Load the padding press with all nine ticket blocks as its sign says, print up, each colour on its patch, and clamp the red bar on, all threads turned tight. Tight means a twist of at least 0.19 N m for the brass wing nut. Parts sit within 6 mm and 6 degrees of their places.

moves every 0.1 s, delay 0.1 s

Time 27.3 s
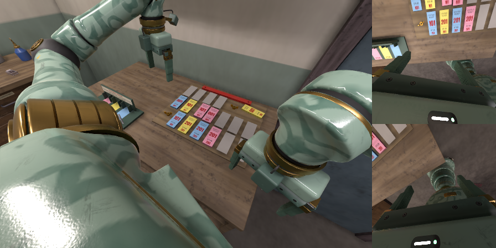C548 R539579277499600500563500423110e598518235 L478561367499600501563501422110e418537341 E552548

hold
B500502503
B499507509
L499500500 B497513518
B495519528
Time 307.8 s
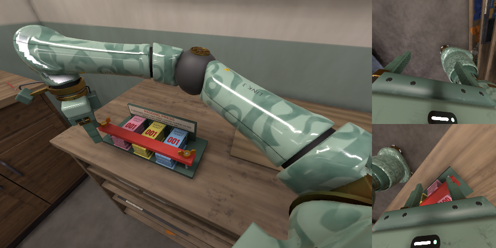C541 R434572323501600500446501584059e504527323 L394582206500600500580500561110e400549137 E463541

R499499520
R499499518
R497500515
R499501512
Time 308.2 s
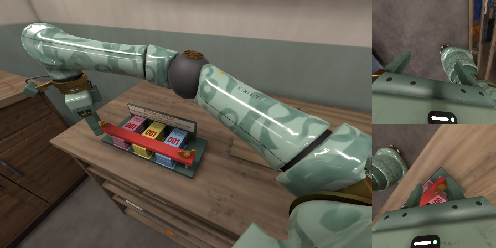C541 R432572331501600499446501584059e502528321 L394582206500600500580500561110e400549137 E463541

R503501509
R506502506
R506502504
hold
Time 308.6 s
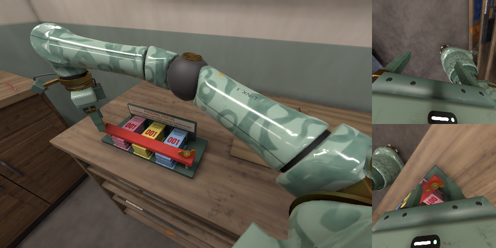C541 R433573334501600500446501584060e504529323 L394582206500600500580500561110e400549137 E463541

hold
hold
hold
R500499499500498500500
R500500499500495500460
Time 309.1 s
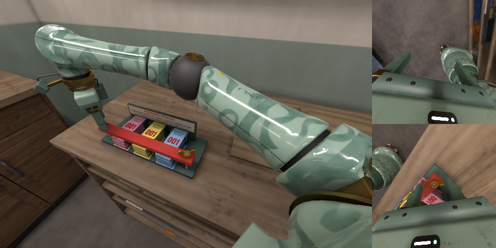C541 R433573335501600500446500584060e504529323 L394582206500600500580500561110e400549137 E463541

R501500500500495500460
R501499500500496500460
R501499499500498500490
R501499499500503500490
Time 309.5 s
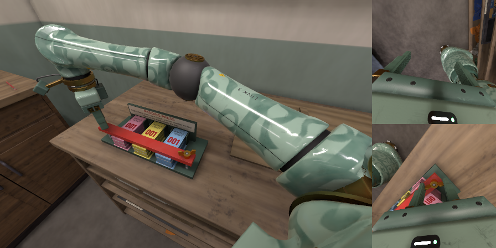C541 R433573335500600500440500580045e504529323 L394582206500600500580500561110e400549136 E463541

R501499499500522500490
R501499499500543500500
R501499499500552500500
R501499498500554501500
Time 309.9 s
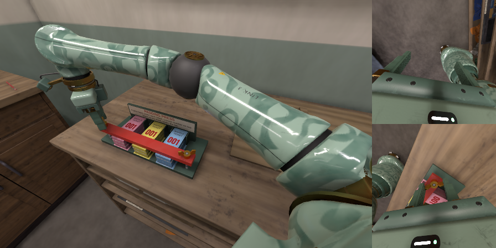C541 R433573335501600500479501598045e504527323 L394582206500600500580500561110e400549137 E463541

R501499498501555501500
R501499498500555500500e501486497
R501499498500555500500
R501499498500554500500
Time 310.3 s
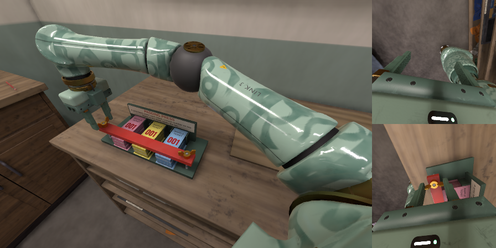C541 R433573335500600499557501582045e505522322 L394582206500600500580500561110e400549136 E463541

R501499497500554500500
R501499497500555500500
R500499497500555501500
R500499497500551501500e502499501
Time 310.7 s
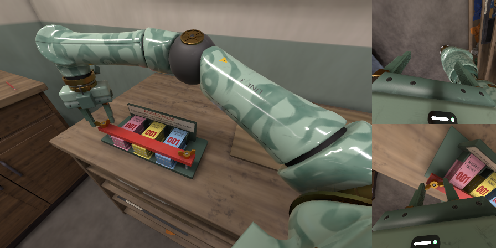C541 R433573335500600499599500515045e505517321 L394582206500600499580500561110e400549136 E463541

R500499497500532500500
R500499497500513500500
hold
hold
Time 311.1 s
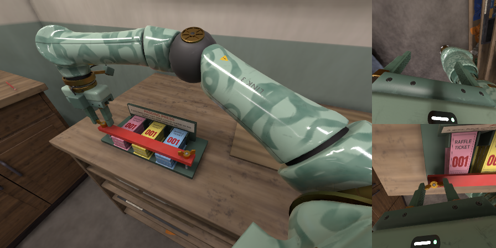C541 R433573335500600500597500477045e505518321 L394582206500600500580500561110e400549136 E463541

R500499498499511500500
R500498498499520500500
R500498498500516500500
hold
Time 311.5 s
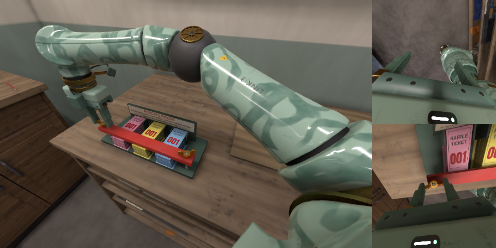C541 R433573335500600499592500462044e505517321 L394582206500600500580500561110e400549137 E463541

R500499500
hold
R500499500500501501516
hold
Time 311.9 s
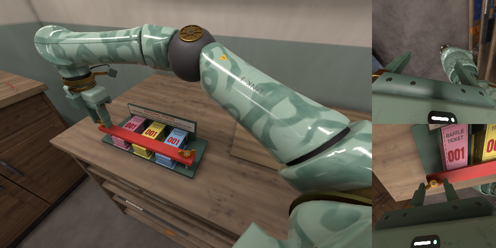C541 R433573335500600499591500459055e505517321 L394582206500600500580500561110e400549137 E463541

R501499500
hold
R500497500
R500485500
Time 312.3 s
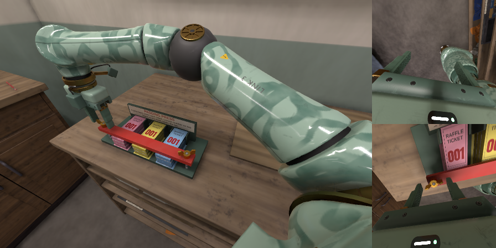C541 R433573335499600499591500458060e505517321 L394582206500600500580500561110e400549137 E463541

R502471498
R510459493
R519455488
R530459482
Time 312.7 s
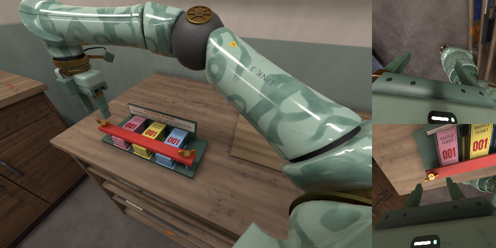C541 R437557332499600500591501459060e509508320 L394582206500600500580500561110e400549137 E463541

R536467478
R532477480
R523484485
R512492492
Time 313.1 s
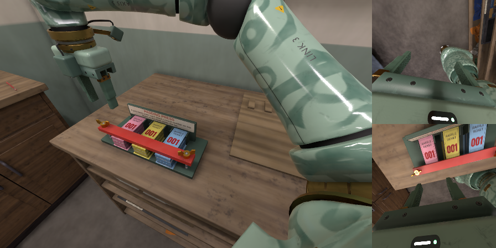C541 R450546324499600500591501459060e523498323 L394582206500600500580500561110e400549137 E463541

hold
R501500500
R501500500
hold
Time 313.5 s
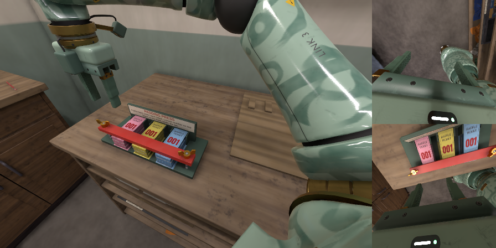C541 R451546324499600500591500459060e524497323 L394582206500600500580500561110e400549137 E463541

hold
hold
hold
hold
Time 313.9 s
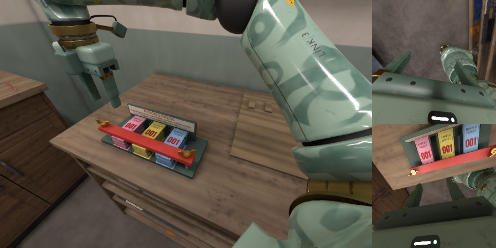C541 R451546324499600500591500459060e524497323 L394582206500600500580500561110e400549137 E463541

hold
hold
hold
hold
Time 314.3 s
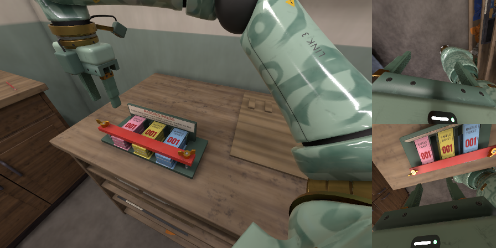C541 R451546324499600500591500459060e524497323 L394582206500600500580500561110e400549137 E463541

done
